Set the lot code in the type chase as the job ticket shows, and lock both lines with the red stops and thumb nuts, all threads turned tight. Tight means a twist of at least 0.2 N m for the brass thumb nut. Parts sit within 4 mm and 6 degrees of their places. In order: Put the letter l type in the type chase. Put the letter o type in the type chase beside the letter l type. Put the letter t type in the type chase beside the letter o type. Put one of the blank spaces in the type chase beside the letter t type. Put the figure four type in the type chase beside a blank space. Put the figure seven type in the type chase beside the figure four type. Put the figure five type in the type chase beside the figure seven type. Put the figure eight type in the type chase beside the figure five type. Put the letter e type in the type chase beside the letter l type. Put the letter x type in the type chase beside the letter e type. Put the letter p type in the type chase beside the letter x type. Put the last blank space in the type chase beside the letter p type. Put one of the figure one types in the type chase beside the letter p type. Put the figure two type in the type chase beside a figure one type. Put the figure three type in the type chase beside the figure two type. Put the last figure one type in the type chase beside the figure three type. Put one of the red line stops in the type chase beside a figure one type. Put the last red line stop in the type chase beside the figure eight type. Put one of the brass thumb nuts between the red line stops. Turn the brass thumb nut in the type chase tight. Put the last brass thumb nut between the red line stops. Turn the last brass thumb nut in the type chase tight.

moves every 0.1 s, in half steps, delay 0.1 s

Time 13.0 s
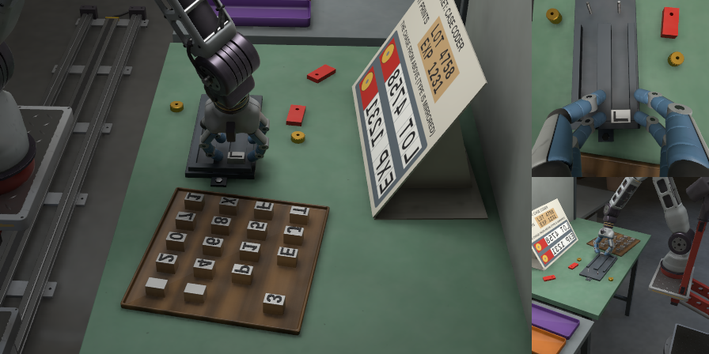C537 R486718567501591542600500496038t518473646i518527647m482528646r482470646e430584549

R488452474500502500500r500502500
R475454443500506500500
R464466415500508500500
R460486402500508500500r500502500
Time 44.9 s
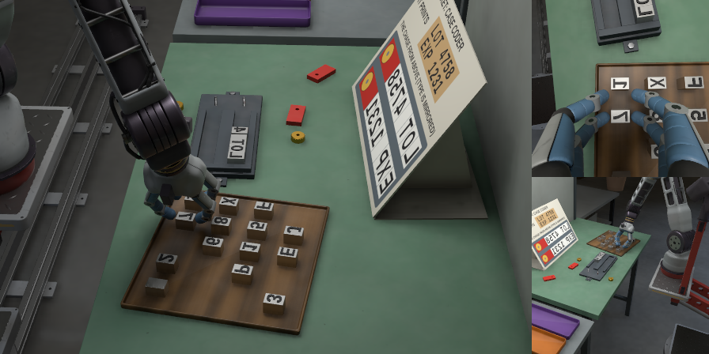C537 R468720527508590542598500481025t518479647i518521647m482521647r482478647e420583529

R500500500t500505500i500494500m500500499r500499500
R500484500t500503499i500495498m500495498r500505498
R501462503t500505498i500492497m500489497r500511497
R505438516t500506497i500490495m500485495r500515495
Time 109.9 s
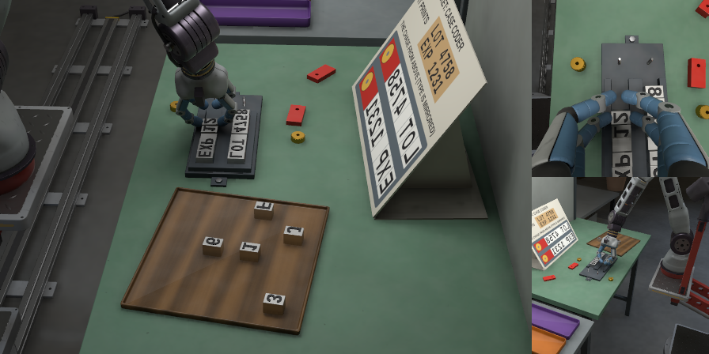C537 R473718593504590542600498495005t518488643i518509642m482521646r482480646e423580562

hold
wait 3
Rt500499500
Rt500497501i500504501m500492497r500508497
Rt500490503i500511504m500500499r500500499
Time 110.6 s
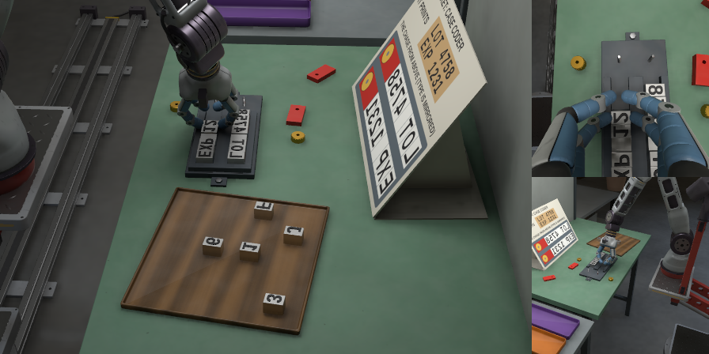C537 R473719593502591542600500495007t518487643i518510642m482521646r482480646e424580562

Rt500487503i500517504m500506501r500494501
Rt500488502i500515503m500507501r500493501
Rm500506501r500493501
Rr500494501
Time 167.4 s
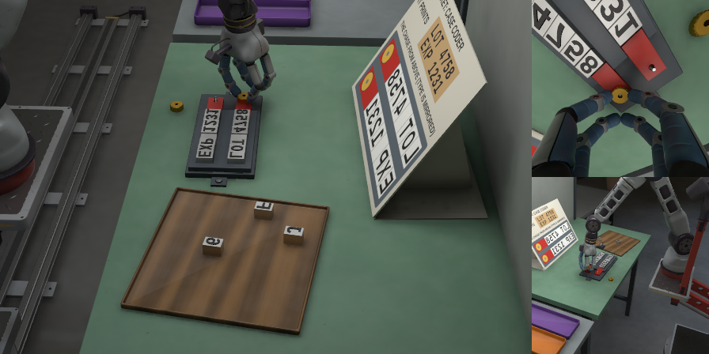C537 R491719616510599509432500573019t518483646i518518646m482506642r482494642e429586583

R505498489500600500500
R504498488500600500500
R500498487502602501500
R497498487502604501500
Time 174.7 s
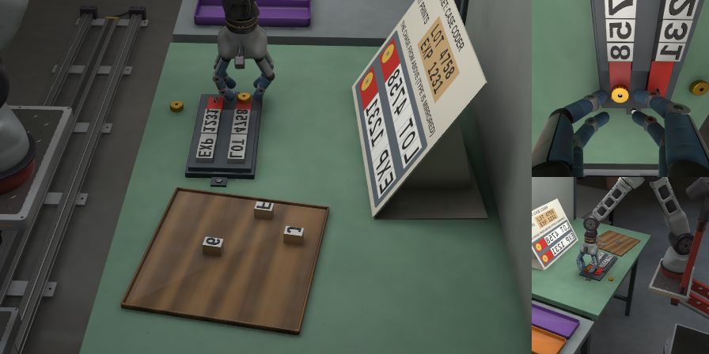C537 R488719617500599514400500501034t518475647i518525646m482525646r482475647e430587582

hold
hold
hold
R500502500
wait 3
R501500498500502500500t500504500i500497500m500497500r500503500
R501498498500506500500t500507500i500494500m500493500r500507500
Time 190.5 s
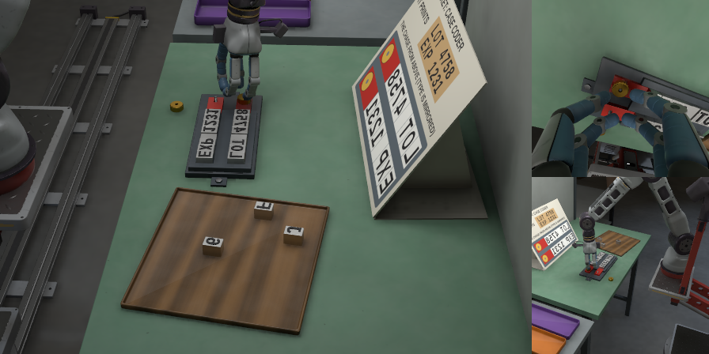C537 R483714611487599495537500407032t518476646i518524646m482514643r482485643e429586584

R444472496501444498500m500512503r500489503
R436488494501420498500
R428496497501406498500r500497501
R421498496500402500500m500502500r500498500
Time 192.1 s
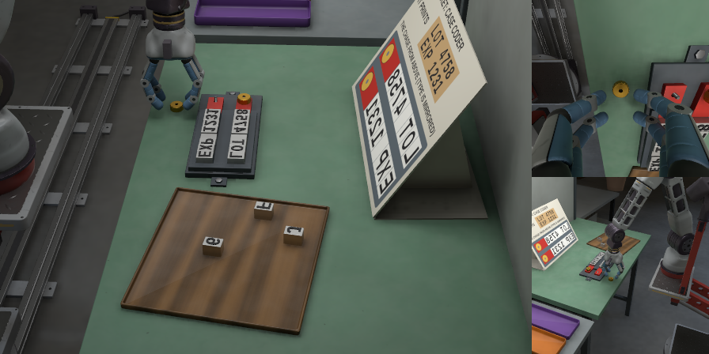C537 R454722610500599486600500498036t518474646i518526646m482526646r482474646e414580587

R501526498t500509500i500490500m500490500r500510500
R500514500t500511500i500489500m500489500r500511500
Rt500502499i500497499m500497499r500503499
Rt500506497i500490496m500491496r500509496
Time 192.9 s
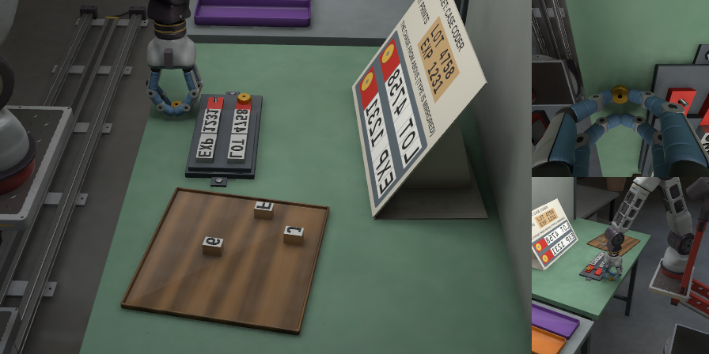C537 R454726610500599486600500498018t518483645i518517645m482506642r482494642e417582589

hold
R500498500
R500486500
R502468501
R509444500
R516430499500494500500
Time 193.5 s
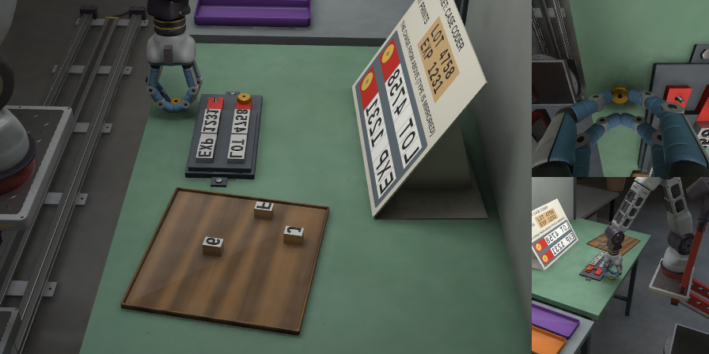C537 R455721610500599486600500498018t518483646i518517645m482506642r482494642e413579586

R523444498502460505500
R529472501506424510500
R530492502508404511500
R529494505509398509500
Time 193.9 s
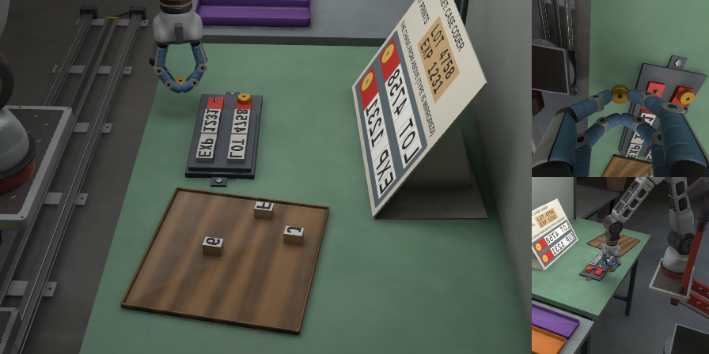C537 R460712610500599489595504532018t518483646i518517645m482506642r482494642e410577581

R528496507507396508500
R527498509508398506500
R526498511509398504500
R525498513508396502500
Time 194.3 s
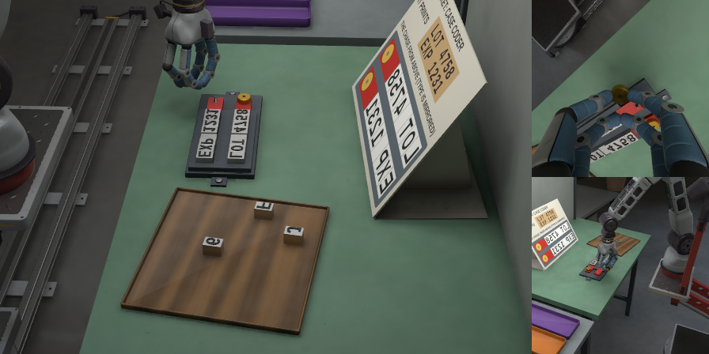C537 R465711612500600495556505583018t518483646i518517645m482506642r482494642e412578581

R522498513508396502500
R521500515509396500500
R518500513508396497500
R512500513509396496500
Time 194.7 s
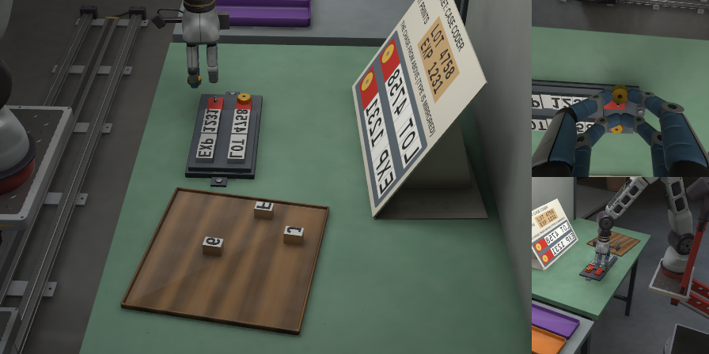C537 R470711615500600502477498597018t518483646i518517645m482506642r482494642e415579581

R508500511509396496500
R504500509508396493500
R503500508507396490500
R500500504508400488500
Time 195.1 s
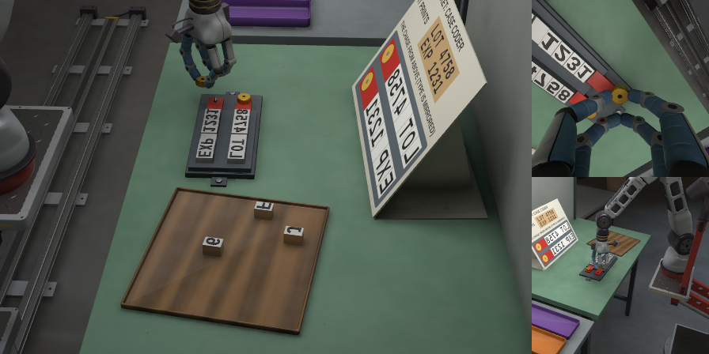C537 R471711617500600508417495556018t518483646i518517645m482506642r482494642e415579580

R505506503507412490500
R511510501506430492500
R513522500503460495500
R510526498
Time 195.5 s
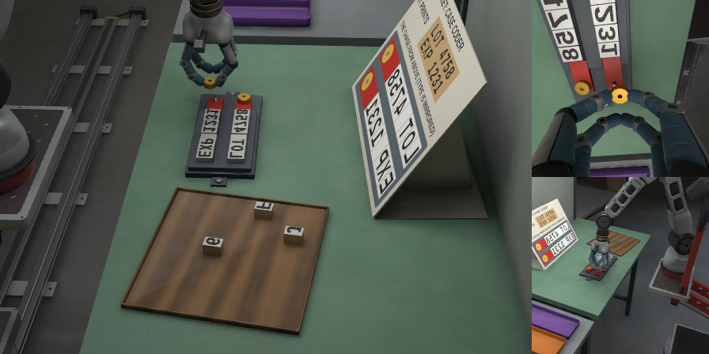C537 R473713618500599514400500502018t518483646i518517645m482506642r482494642e418580580

R504520500500498500500
hold
hold
hold
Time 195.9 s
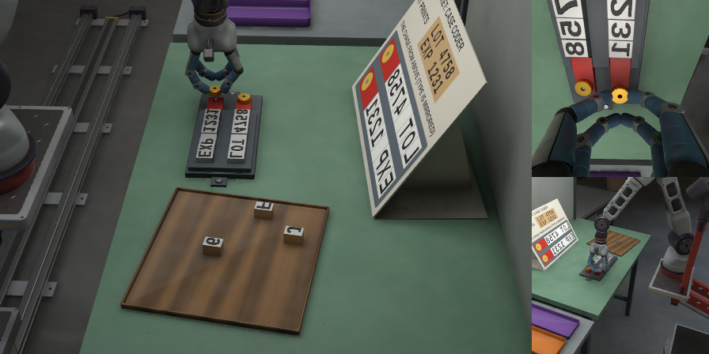C537 R474716618500599514400500499018t518483646i518517645m482506642r482494642e420581581

R501502498
R501506498
R499510497
R499510497
R501510498
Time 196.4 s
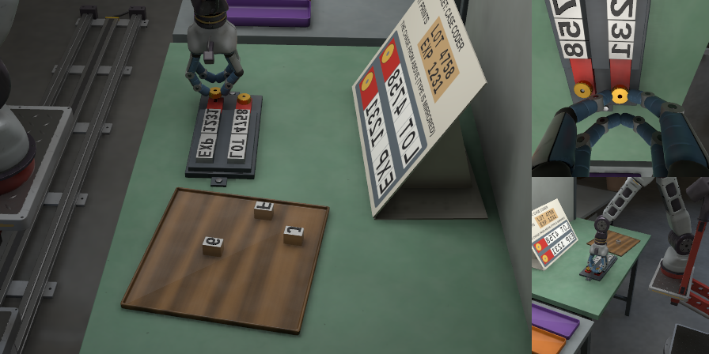C537 R474718618500599514400500499018t518483646i518517645m482506642r482494642e421582581

R500512500
R500510500
hold
hold
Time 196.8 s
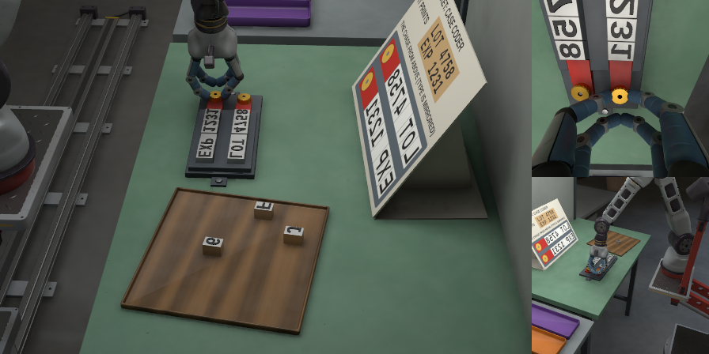C537 R474719618500599514400500499018t518483646i518517645m482506642r482494642e422582582

R503502499500522500500
R505500498500548500500
R509500496500574500500
R512502495500590500500
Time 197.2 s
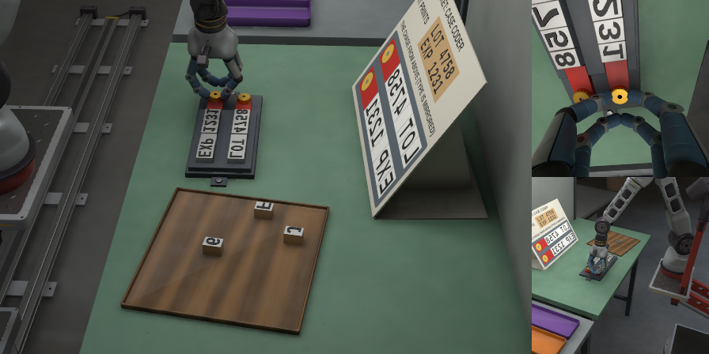C537 R475719618504599513404500529018t518483646i518517645m482506642r482494642e422582582

R510500494502598501500
R509500491502596501500
R507502490500594500500
R505502489500594500500
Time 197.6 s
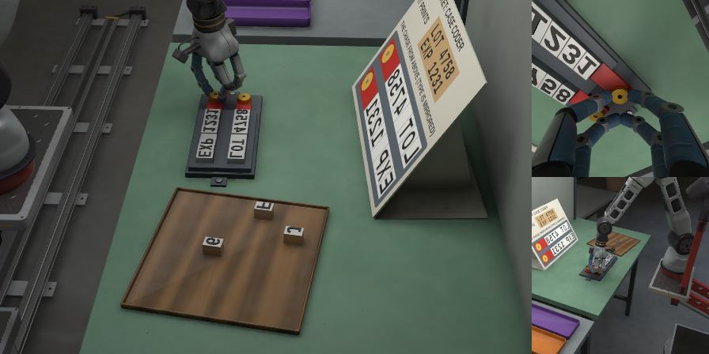C537 R478719616511599508443500582018t518483646i518517646m482506642r482494642e420582583

R504500488500594500500
R502500487500596500500
R500502487500598500500
R496502487500602500500
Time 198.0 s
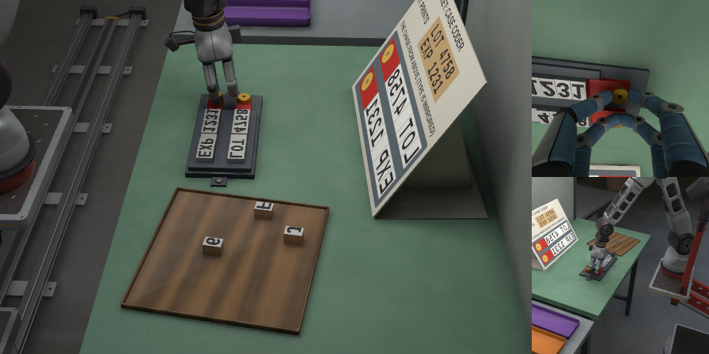C537 R478719613514599499508500600018t518483646i518517646m482506642r482494642e420582584

R494502486500606500500
R491500487500610500500
R489500490500614500500
R487502491500616500500
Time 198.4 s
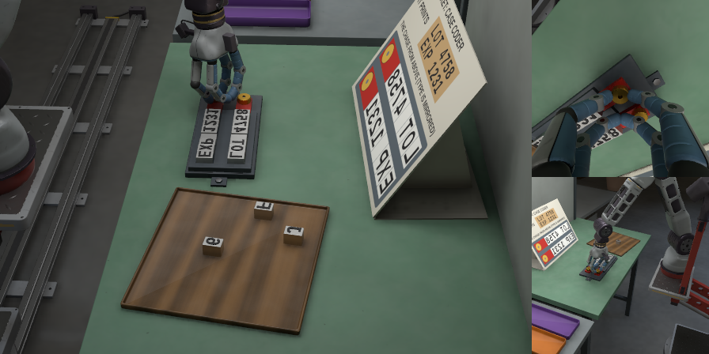C537 R477719610509599489576500565018t518483646i518517646m482506642r482494642e421583586

R485502495500616500500
R486502497502616501500
R484502501502616501500
R485502504500616500500
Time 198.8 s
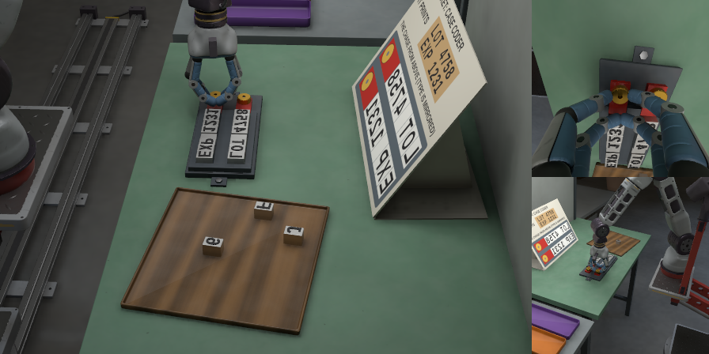C537 R474719609498599486599500488018t518483646i518517646m482506642r482494642e423584586

R486502506500616500500
R488502510500616500500
R490500511502616501500
R493500514502616501500
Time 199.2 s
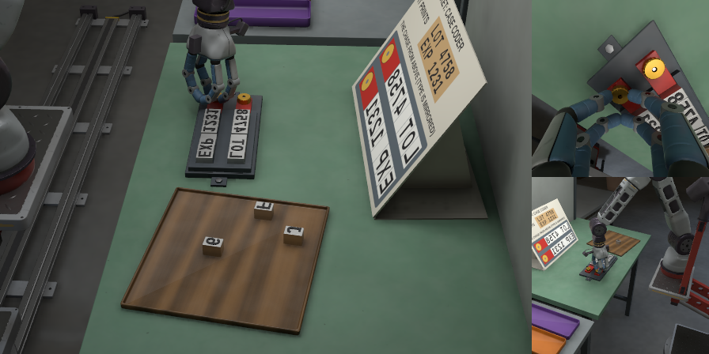C537 R471719611489599492559500419018t518483646i518517646m482506642r482494642e425585586

R495502515502616501500
R499502515500616500500
R502500514500616500500
R504502513500616500500
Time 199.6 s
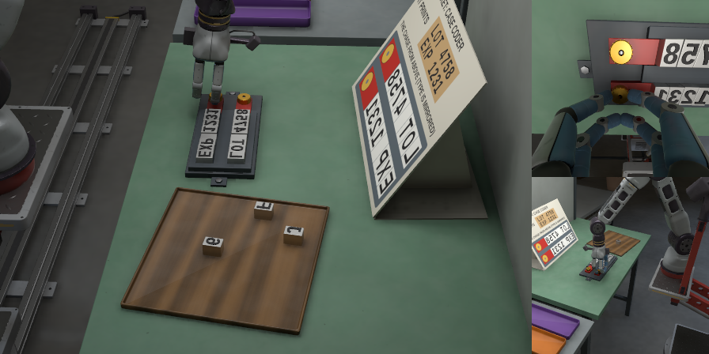C537 R470719614486599502480500402018t518483646i518517646m482506642r482494642e425584584

R507502513502616501500
R508500511502606501500
R507500508500586500500
R506502505500558500500
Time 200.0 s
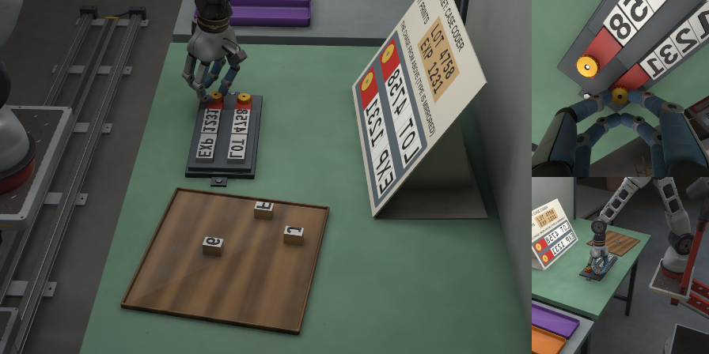C537 R472719617492599511419500441018t518483646i518517646m482506642r482494642e424583583

R504502502500530500500
hold
hold
R498500499500496500500t500513495i499482493m500492496r500508496
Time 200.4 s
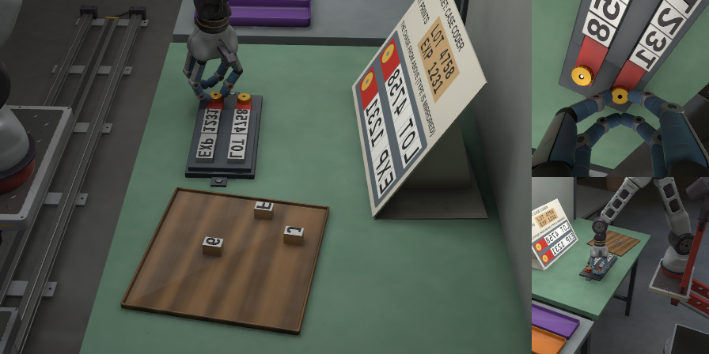C537 R472720617493599512412500452018t518483646i518517646m482506642r482494642e424583582

R498500499500494500500t500506498i500492498m500497499r500503499
R498500499500492500500t500499500i500500501m500501500r500499500
R499500497500488500500i500501500
R497494496500472500500
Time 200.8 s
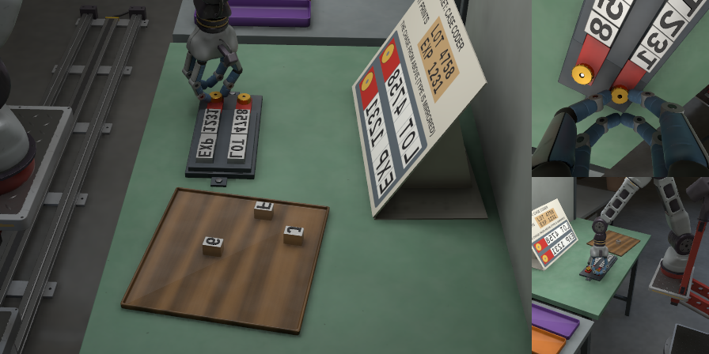C537 R472719617493599512414500448021t518481646i518518646m482507642r482493642e424583582

R496488496500452500500t500500499i500501500m500501500r500499500
R495488493500422500500t500499500i500502500m500502500r500498500
R492494489500400500500t500494500i500506500m500509502r500491502
R493498487500388500500t500493501m500513503r500487503
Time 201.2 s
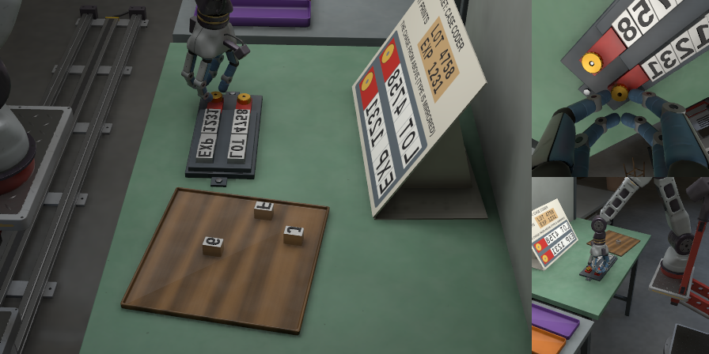C537 R470718615488599507452500413026t518479646i518521646m482510643r482490643e423583583

R496498487500386500500t500495500m500514503r500486503
R500500487498386499500t500499500m500510502r500490502
R503500486498386499500
R506500487500384500500m500503501r500497501
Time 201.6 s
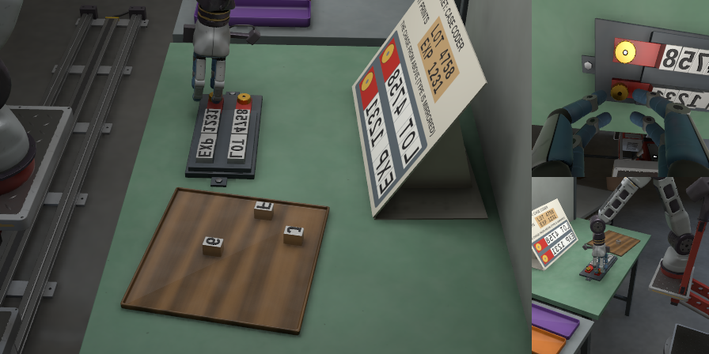C537 R470717612487599496531500405034t518474646i518525646m482523646r482477646e424584584

R508500488500386500500m500502501r500498501
R510500489498386499500
R511498492498386499500
R513498496500386500500
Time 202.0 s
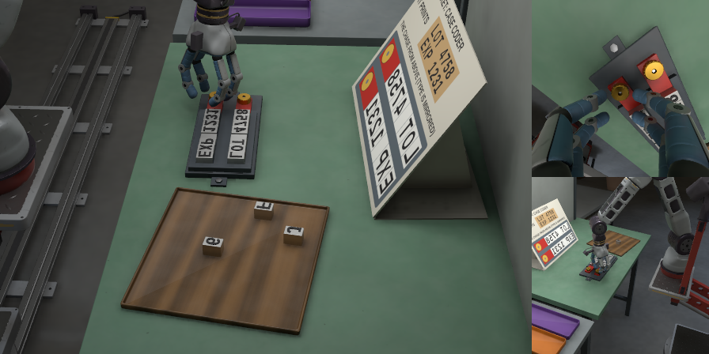C537 R472717610494599487591500458034t518474646i518525646m482525646r482475647e422584585

R515500496500386500500
R514500498498386499500
R514500503498386499500
R513498509498386499500
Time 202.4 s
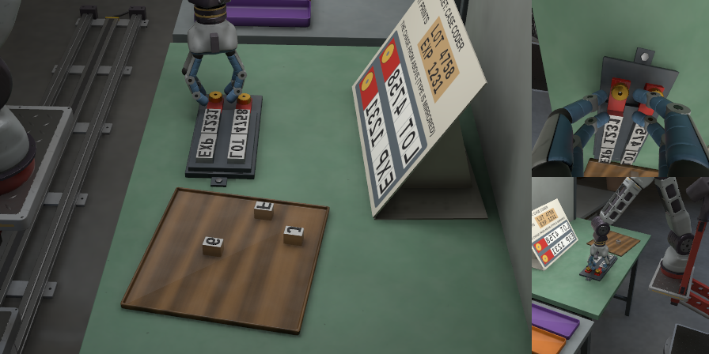C537 R476717609505599487593500537034t518474646i518525646m482525647r482475647e420582585

R511500510500386500500
R508500511500386500500
R508500511498386499500
R504500513498390499500
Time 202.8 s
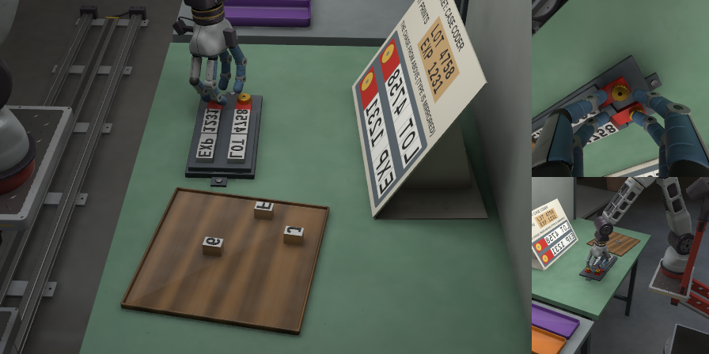C537 R478717612513599495537500593034t518474646i518525646m482525647r482475647e419581584

R503500513500396500500
R501500512500402500500
R498498513500404500500
R495498511498404499500
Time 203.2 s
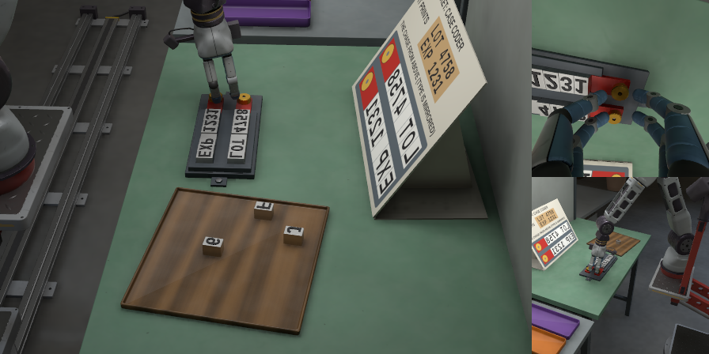C537 R478717615513599505466500594034t518474646i518525646m482525647r482475647e419581582

R493500510498404499500
R491500509500404500500
R491502509499402502500
R490502506500400500500
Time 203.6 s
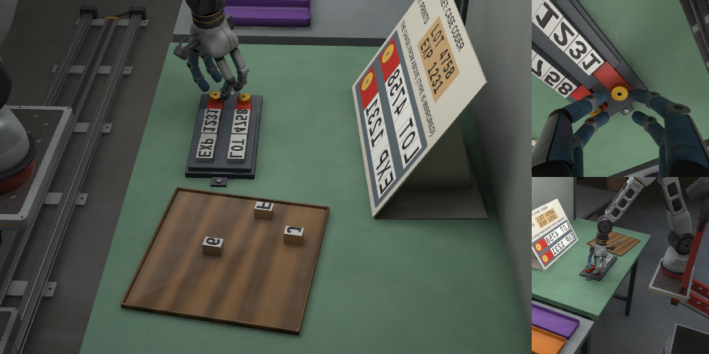C537 R476717617507599512414500552034t518474646i518525646m482525647r482475647e419581581

R491506504500410500500
R490510502500428500500
R493512501500452500500
R496506500500478500500
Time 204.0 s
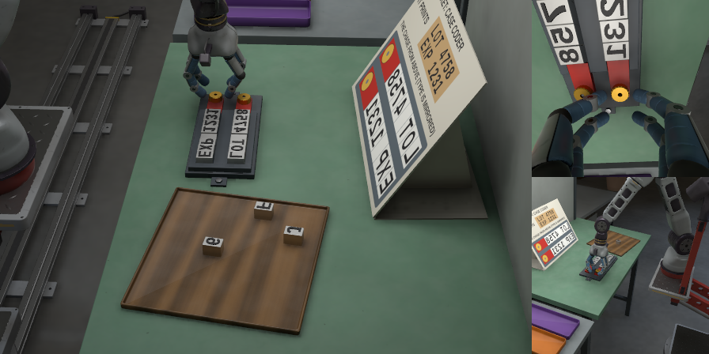C537 R474719618500599514400500502034t518474646i518525646m482525647r482475647e422582582

hold
hold
Rt500499500
R502500501500502500500t500503500i500497500m500496500r500504500
R504502502500506500500t500507500i500493500m500493500r500507500
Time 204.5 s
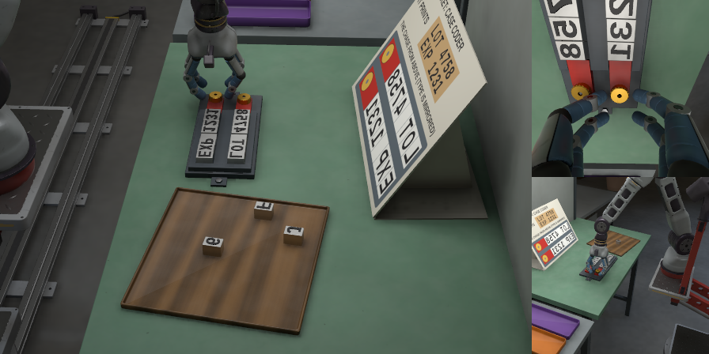C537 R474719618500599514400500500035t518474646i518525646m482525647r482475647e422582582

R502502501500508500500t500510500i500490500m500495500r500505500
R502500501500510500500t500504500i500495500m500495500r500505500
R503498499500526500500t500499500i500501500m500495500r500505500
R507500499500548500500t500505498i500492497m500492497r500508497
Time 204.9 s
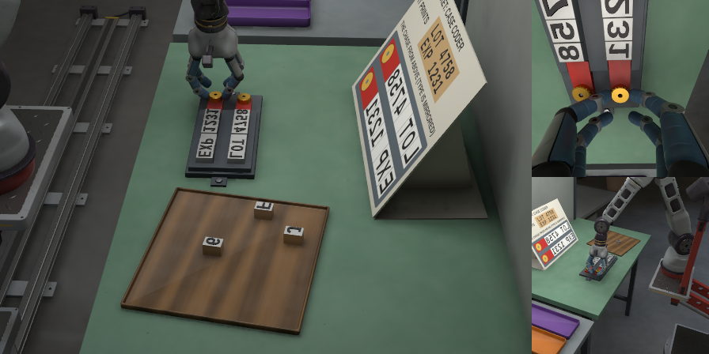C537 R475719618501599514401500510023t518480647i518520647m482518647r482482647e422582582

R509500496500572500500t500512496i500483494m500485494r500515494
R512500495500590500500t500517493i500476489m500479490r500521490
R510500494500596500500t500515494i500477490m500484493r500516493
R508500493500596500500t500516494i500476490
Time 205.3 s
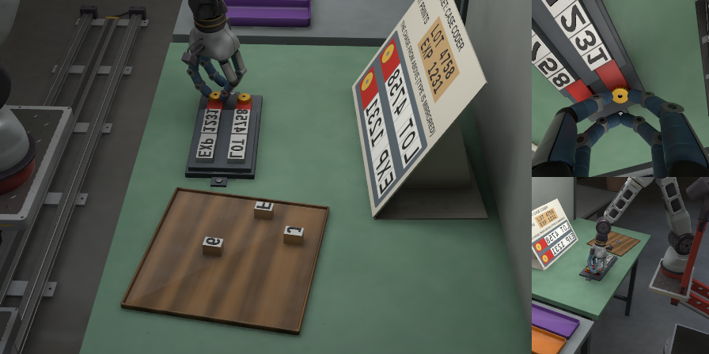C537 R477719617509599510423500563018t518483646i518517646m482506642r482494642e421582582

R507500490500596500500i500477491
R505500489500598500500
R504500488500598500500
R501500489500598500500
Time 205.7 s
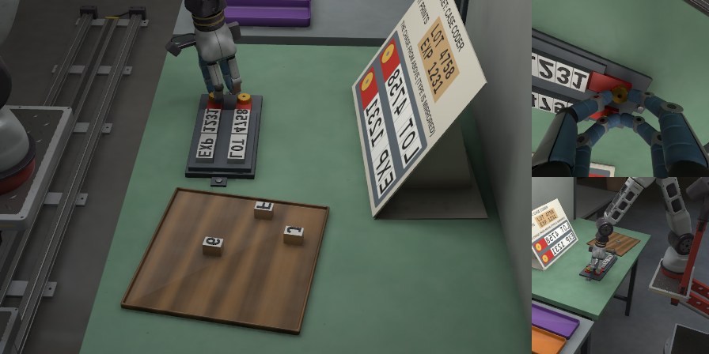C537 R478719614513599502481500598018t518483646i518517646m482506642r482494642e420582584

R499500488503598499500
R497500487503604499500
R495500488500610500500
R492500489500614500500
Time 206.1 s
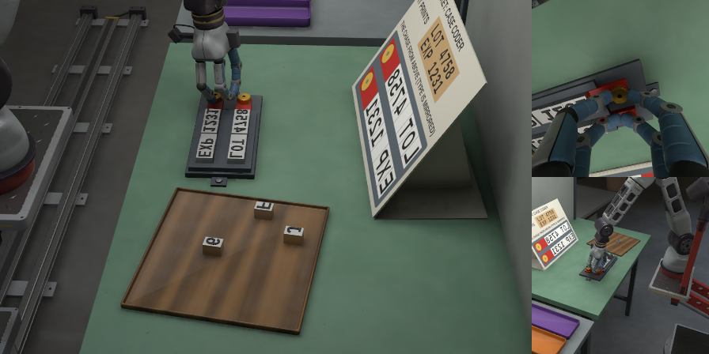C537 R478719611512599493551500586018t518482646i518516646m482506642r482494642e420582585

R489500490500616500500
R487500494502616501500
R487500495502616501500
R485500499502616501500
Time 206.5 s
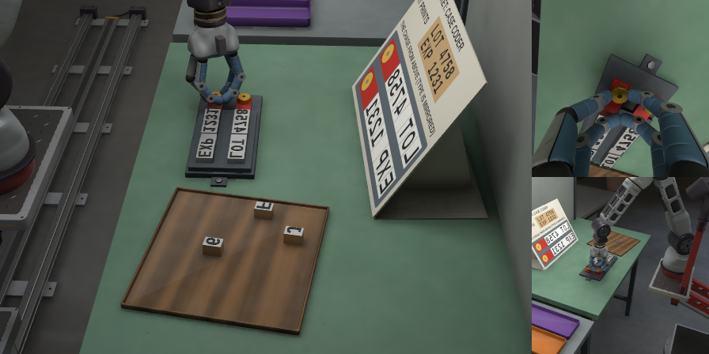C537 R475719609503599486598500521018t518482646i518517646m482506642r482494642e422584586

R485500504500616500500
R486500506500616500500
R487500509500616500500
R488500510503616499500
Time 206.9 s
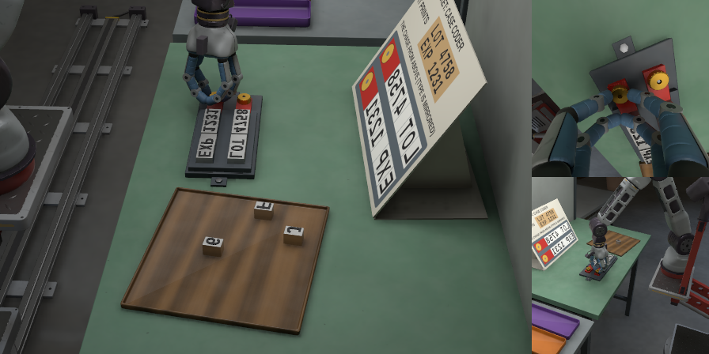C537 R472719610493599487587500452018t518483646i518517646m482506642r482494642e424584586

R491500513503614499500
R495500515502614501500
R496500516502616501500
R501500516500616500500
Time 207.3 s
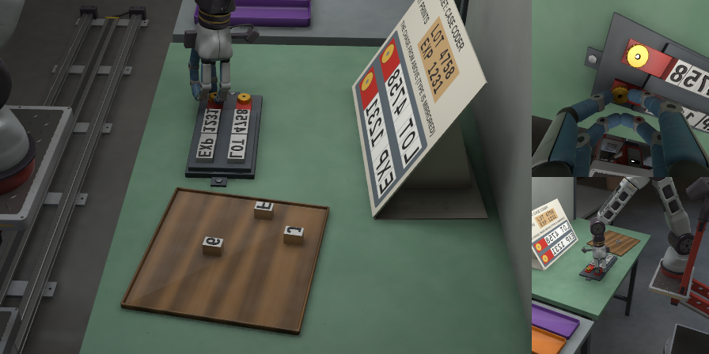C537 R470719613486599498514500401018t518483646i518517647m482506642r482494642e425585585

R504500515500614500500i499477489
R506500514502614501500i499477489
R509500513503614499500i499477489
R508500511501600498500t501515493i499477489
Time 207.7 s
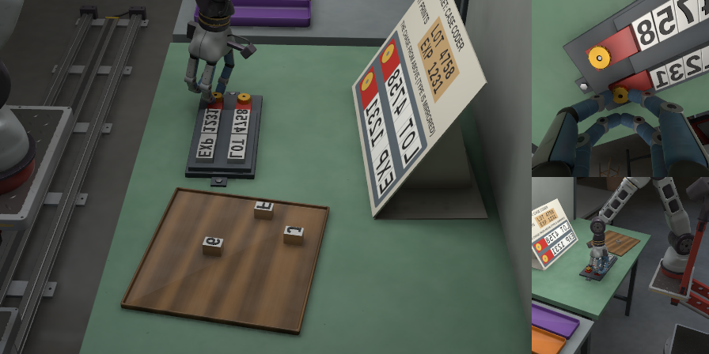C537 R471719616489599509437500422018t518483646i518518646m482506642r482494642e425584583

R507500508500578500500i499477490
R504500504500550500500i498477490
R504500502500522500500i498477490
Ri498477490
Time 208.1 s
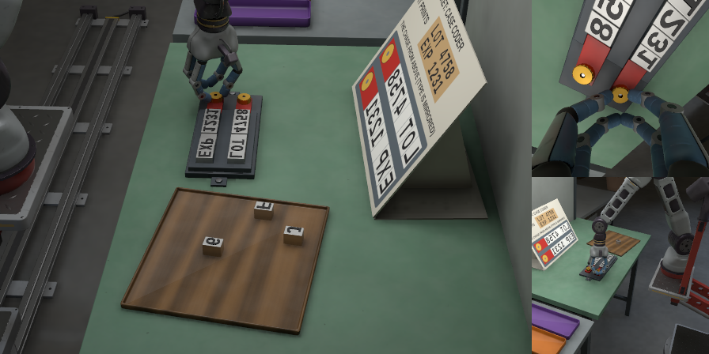C537 R472719617493599512412500452018t518483646i518518646m482506642r482494642e424583582

Ri498477490
Ri499478491
R500500500500498500500t500507497i499489496m500495498r500505498
R500500500500496500500t500499500i500499500m500500501r500500501
R500500500500492500500i500501500m500501500r500499500
R498498499500492500500t500499500
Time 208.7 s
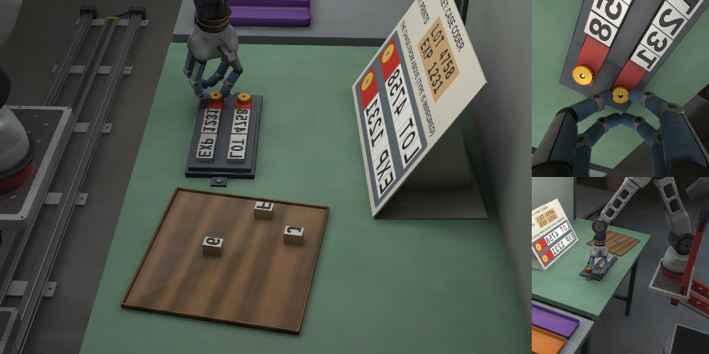C537 R472719617493599512413500450021t518482646i518519647m482507643r482493643e424583582

R496494498500480500500m500501499r500499499
R496490496500460500500t500499500i500501500m500501500r500499500
R495490493500434500500t500495500i500505500m500506501r500494501
R494492490500408500500t500492500i500507500m500513503r500487503
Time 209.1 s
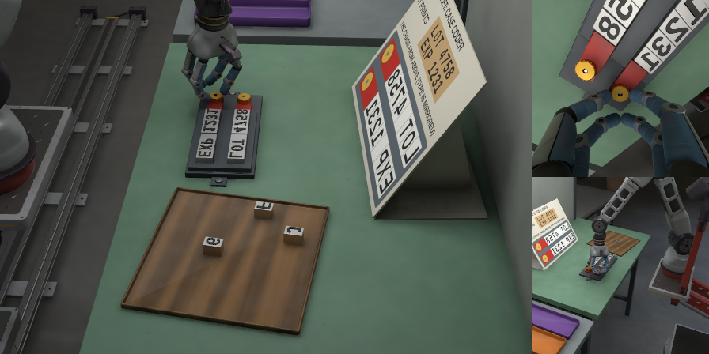C537 R471718617491599510425500433023t518481646i518520647m482508642r482492642e423583582

R494496490500392500500t500494500i500505499m500514503r500486503
R496498487498386499500t500498500i500502500m500512503r500488503
R496500485498384499500m500507502
R501500485500384500500m500504501r500496501
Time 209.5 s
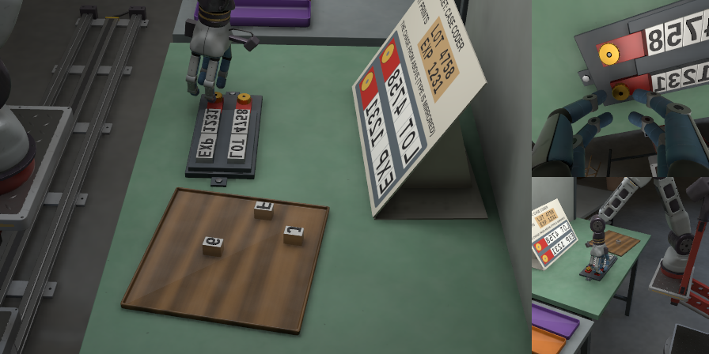C537 R470717614487599501492500400035t518474646i518526646m482522646r482478646e424584584

R505502487500386500500
R506500487498386499500
R508500488498386499500m500501500r500499500
R512500490499386502500
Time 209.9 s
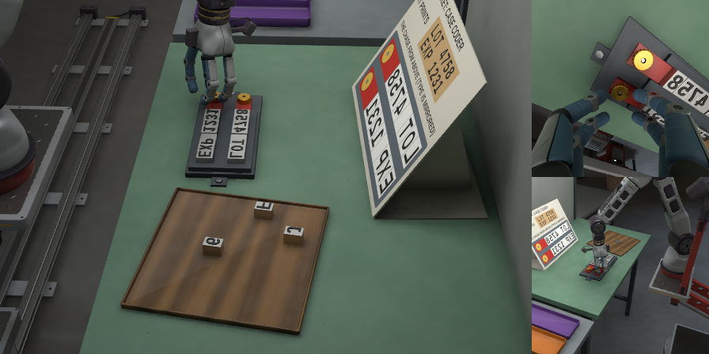C537 R471717611490599491568500427035t518475646i518526647m482525646r482475646e423584585

R514500494499386502500
R514500498500386500500
R513500500501386498500
R514500503498386499500
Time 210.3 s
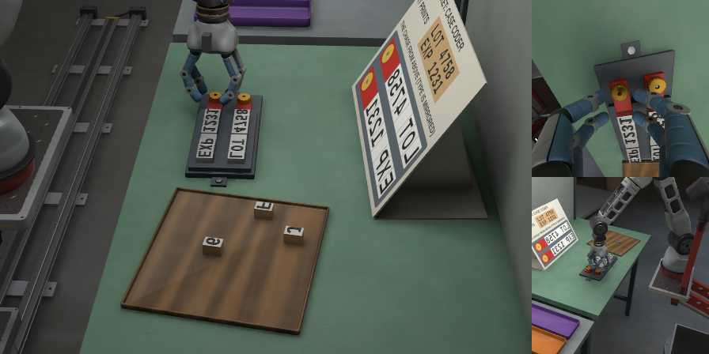C537 R474717610500599486600500499035t518475646i518526647m482525646r482475646e421583586

R513500505498386499500
R513500509500386500500
R511500510500386500500
R508500511500386500500
